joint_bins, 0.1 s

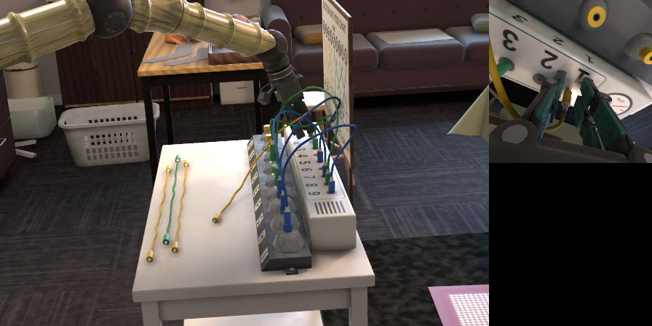R joints 106 -5 25 42 -36 -50 33, 1076 -1 903, 33 -3 -95, 8 100 0, 25. Torso joints 621. Base. Camera 303 -1841 1515, 30 90 -33, 94 -33 -6

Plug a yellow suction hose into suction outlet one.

130 128 128 130 128 128 128 56 128 128 128 128
